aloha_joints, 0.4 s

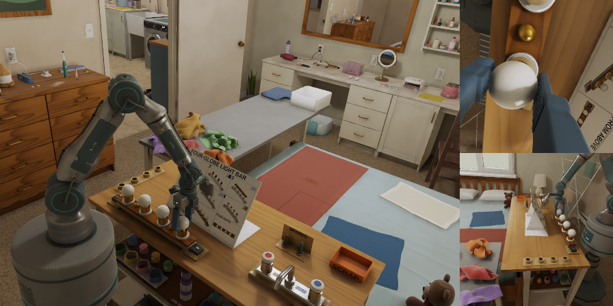R joints 32 27 125 1 29 60, 398 -228 902, 0 1 -100, 100 -6 0, 53. Torso joints 187. Base. Camera -485 -1060 1863, 72 52 -46, 62 -78 7
[0.561, 0.467, 2.174, 0.015, 0.506, 1.055, 0.59, 0.187, 0.000, 0.000, 0.000]

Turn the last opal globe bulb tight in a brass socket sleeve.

[0.617, 0.468, 2.174, 0.002, 0.499, 1.983, 0.54, 0.187, 0.000, 0.000, 0.000]
